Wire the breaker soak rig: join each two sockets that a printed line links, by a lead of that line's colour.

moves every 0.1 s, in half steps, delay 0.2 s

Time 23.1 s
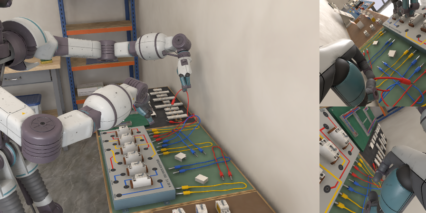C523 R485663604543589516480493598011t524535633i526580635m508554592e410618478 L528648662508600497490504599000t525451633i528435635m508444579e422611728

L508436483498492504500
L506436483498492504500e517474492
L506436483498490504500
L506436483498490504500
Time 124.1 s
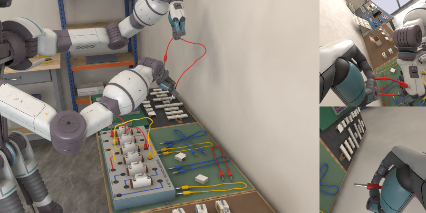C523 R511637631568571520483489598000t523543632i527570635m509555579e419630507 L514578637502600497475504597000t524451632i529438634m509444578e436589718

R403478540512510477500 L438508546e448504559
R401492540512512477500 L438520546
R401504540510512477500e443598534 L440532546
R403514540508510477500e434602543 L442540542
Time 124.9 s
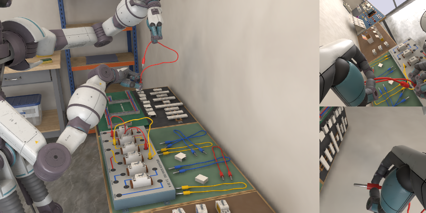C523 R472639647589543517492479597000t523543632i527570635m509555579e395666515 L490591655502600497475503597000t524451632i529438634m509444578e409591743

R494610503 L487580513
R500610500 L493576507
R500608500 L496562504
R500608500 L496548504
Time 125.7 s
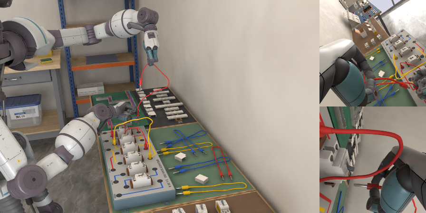C523 R469681648590541516493478597000t523543632i527570635m509555579e371683516 L486616659502600497475503597000t524451632i529438634m509444578e396592751

hold
hold
hold
hold
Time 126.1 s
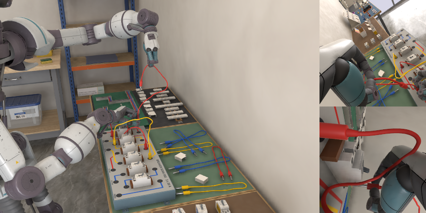C523 R469684648590541516493478597000t523543632i527570635m509555579e370684516 L486617659502600497475503597000t524451632i529438634m509444578e395592751

Rt505520490m500501500
hold
hold
hold
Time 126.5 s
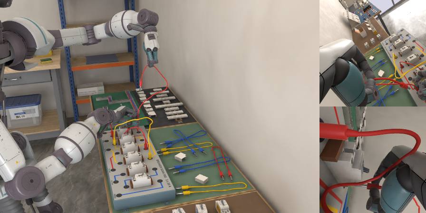C523 R469684648590541516493479597000t524543632i527570635m509556579e370683516 L486617659502600497475503597000t524451632i529438634m509444578e395592751

hold
hold
R500504500
R500508498502500498500
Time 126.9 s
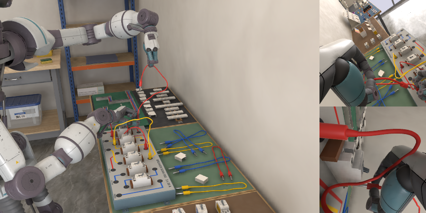C523 R469684648590541516493479597000t524543632i527570635m509556579e370683516 L486617659502600497475503597000t524451632i529438634m509444578e395592751

R498510498
R498512498500500498500
R498512498
R498514500500500498500
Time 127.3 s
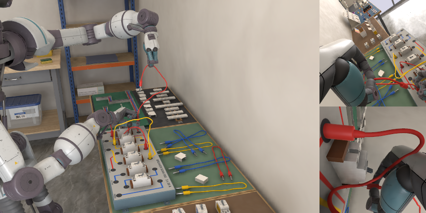C523 R469686648590540516492478597000t524543632i527570635m509556579e368684516 L486617659502600497475503597000t524451632i529438634m509444578e395592751

R500512500
R502510500
R500510500
R500512500
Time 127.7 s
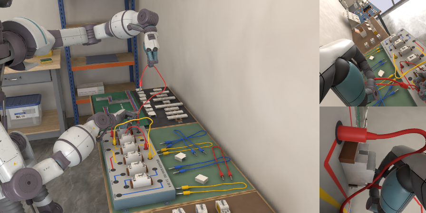C523 R469688647590540516492478597000t524543632i527570635m509556579e367685516 L486617659502600497475503597000t524451632i529438634m509444578e395592751

R500512500
R500508500
hold
hold
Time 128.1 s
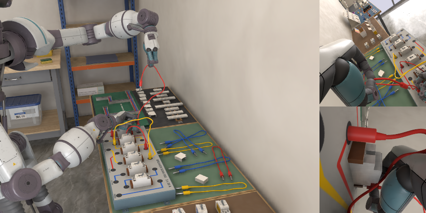C523 R469691648590540516492478597000t524543632i527570635m509556579e366686517 L486617659502600497475503597000t524451632i529438634m509444578e395592751

R500506500499500508500
R500510500500500518500
R502508500499500526500
R502508500497500532500
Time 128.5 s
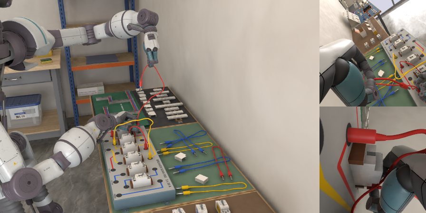C523 R469691648588545516494478597000t524543632i527570635m509556579e369684516 L486617659502600497475503597000t524451632i529438634m509444578e395592751

R502508500497500534500
R500510500497500532500
R498516500498500520500
R498526500t505522488i504479487
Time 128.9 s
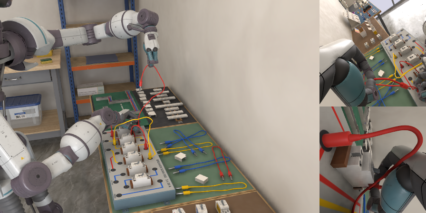C523 R469693647575564515499479598000t522543632i527570635m509556579e380677514 L486617659501600497475503597000t524451632i529438634m509444578e395592751

R498534500
R500534498
R502532498
R502526498
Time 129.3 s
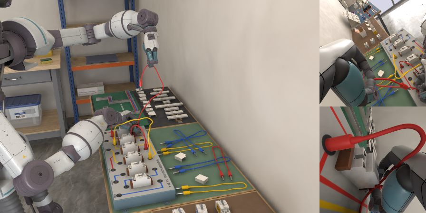C523 R468698648573567515500479598000t519544632i528570634m509556579e380678515 L486617659502600497475503597000t524451632i529438634m509444578e395592751

hold
hold
R502512498
R502506498
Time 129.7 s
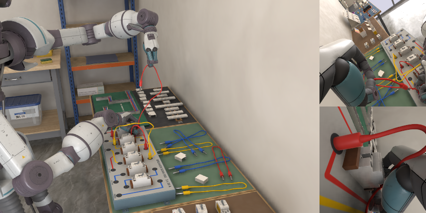C523 R468698648573567515500479598000t519544631i528570634m509556579e379678515 L486617659502600497475503597000t524451632i529438634m509444578e395592751

R502504498
hold
hold
hold
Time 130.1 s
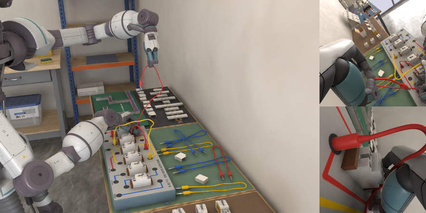C523 R468698648573567515500479598000t519544632i529570634m509556579e380678515 L486617659502600497475503597000t524451632i529438634m509444578e395592751

hold
hold
R500502498i503479488
R500500498t507517492i502483491m500499502
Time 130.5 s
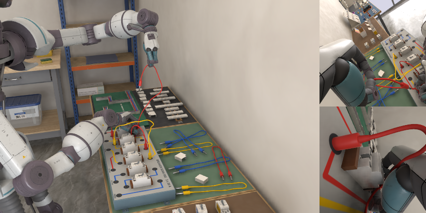C523 R468698648573567515500479598000t520544632i529570634m509556579e379678515 L486617659502600497475503597000t524451632i529438634m509444578e395592751

R498498498t505506497i500496497m500499506
R498496498t505495501i499508500m500497510
R496484496t504492501i498511501m500500509
R490464499t504491501i498511500m499501510
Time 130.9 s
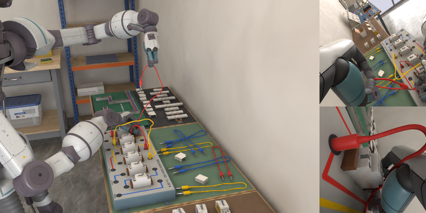C523 R468698648573567514500479598000t521543632i528572635m509554583e379678515 L486617659502600497475503597000t524451632i529438634m509444578e395592751

R480442500t501494501i498506501m499502510
R470428499498498500500t500498500i499501500m499500506
R468416497496494498500m500500501
R474408499496492496500t499501500m500500498
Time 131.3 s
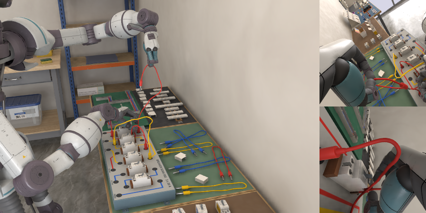C523 R464686647573567515499480598013t525535633i526582635m508555595e381676513 L486617659502600497475503597000t524451632i529438634m509444578e395592751

R484404502493490493500
R494402503493488493500
R498400504493486493500
R500400504491486493500
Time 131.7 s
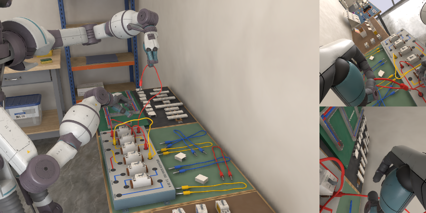C523 R460665647575564517491484598012t524536633i526581635m508555594e392667511 L486617659502600497475503597000t524451632i529438634m509444578e395592751

R504402504491486493500
R509402505493488493500
R525410512495490494500
R538422520498494496500
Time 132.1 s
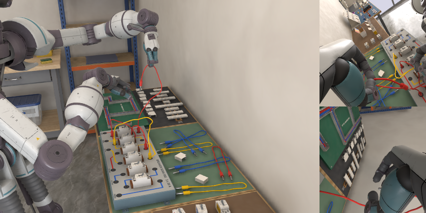C523 R461644648577560521480491598012t524536633i526581635m508555594e406652510 L486617659502600497475503597000t524451632i529438634m509444578e395592751

R542444520498496498500
R536464517
R521480510
hold
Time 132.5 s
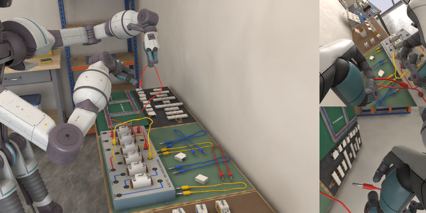C523 R469631652577559523477493597012t524536633i526581635m508555594e415641514 L486617659501600497475503597000t524451632i529438634m509444578e395592751

hold
hold
hold
hold
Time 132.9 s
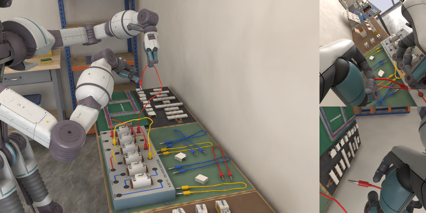C523 R470629653577559523477493597012t524536633i526581635m508555594e416640514 L486617659502600497475503597000t524451632i529438634m509444578e395592751

hold
hold
hold
hold
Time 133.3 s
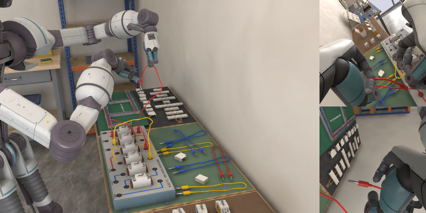C523 R470630653577559523477493597012t524536633i526581635m508555594e416640514 L486617659502600497475503597000t524451632i529438634m509444578e395592751

hold
R497516508502500498500
R496530517503500494500
R506534521505502491500
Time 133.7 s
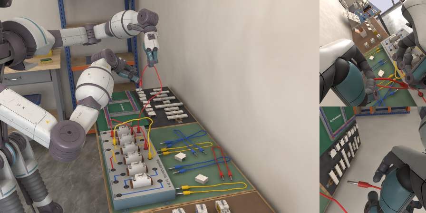C523 R469631653578558523476493597012t524536633i526581635m508555594e415641515 L486617659502600497475503597000t524451632i529438634m509444578e395592751

R516528522505502491500
R522520518
R525508510
R517500504
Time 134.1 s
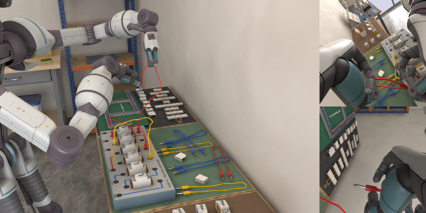C523 R472637658581554524477491597012t524536633i526581635m508555594e413647518 L486617659502600497475503597000t524451632i529438634m509444578e395592751

hold
hold
hold
L500500500
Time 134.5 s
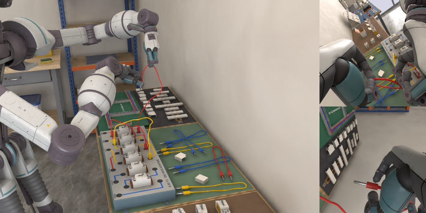C523 R474637658581554524477491597012t524536633i526581635m508555594e413646518 L486617659502600497475503597000t524451632i529438634m509444578e395592751

hold
hold
hold
hold
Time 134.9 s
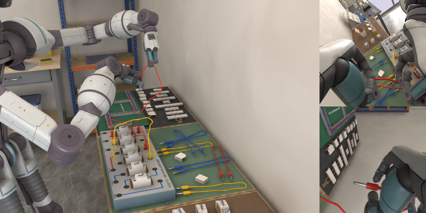C523 R474637658581554524477491597012t524536633i526581635m508555594e413646518 L486617659502600497475503597000t524451632i529438634m509444578e395592751

hold
Ri500499500
Rt500503500i500496500
Rt500504500i500495500
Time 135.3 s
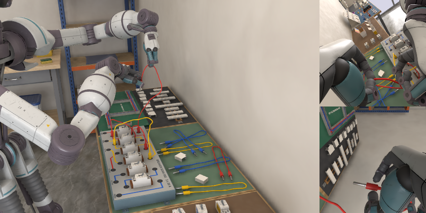C523 R474637658581554524477491597012t524536633i526581635m508555594e413646518 L486617659502600497475503597000t524451632i529438634m509444578e395592751

Ri500495500
Ri500495500
Rt500502500i500495500
Rt500502500i500495500
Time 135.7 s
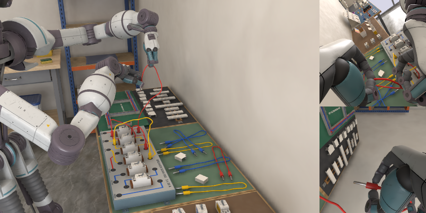C523 R474637658581554524477491597005t524539633i526575635m508555593e413646518 L486617659502600497475503597000t524451632i529438634m509444578e395592751

Rt500503500i501495500
Rt500501499i500498499m500500499
Rt502510495i502491494m500500497
Rt503518490i504483489m500499496
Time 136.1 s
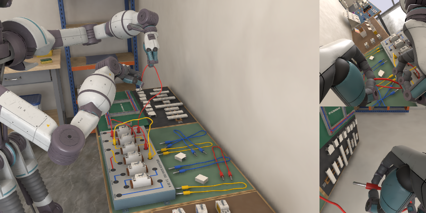C523 R474637658581554524477491597002t524541634i527572636m508555593e413646518 L486617659502600497475503597000t524451632i529438634m509444578e395592751

Rt503522488i504480487m500500496
Rt503520490i504481489m500500496
Rt503521490i504480489m500500496
Rm500500496
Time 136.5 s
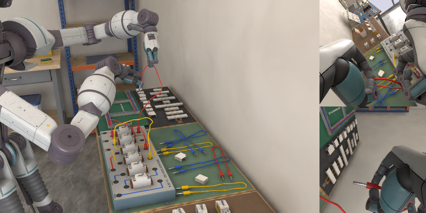C523 R474637658581554524477491597000t524543632i528570634m508555589e413646518 L486617659502600497475503597000t524451632i529438634m509444578e395592751

Ri504480488m501500496
hold
Rm500500496 Li504519487
R496500498 L496500498t503484491i503514491m500501502
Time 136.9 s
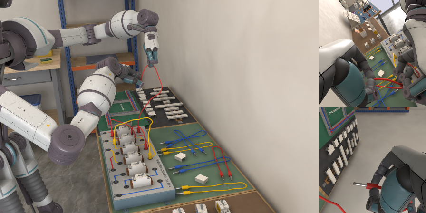C523 R474637658581554524477491597000t523543632i527570635m509555584e413646518 L486617659502600497475503597000t524451632i529438634m509444578e395592751

R490500497m500500496 L490500497t501497497i500499498m500502508
R481500496 L481500496t500509501i498486501m500501509
R475500494 L475500494t501512502i498484502m500500507
R467500493 L467498493t501513502i498484502m500500504
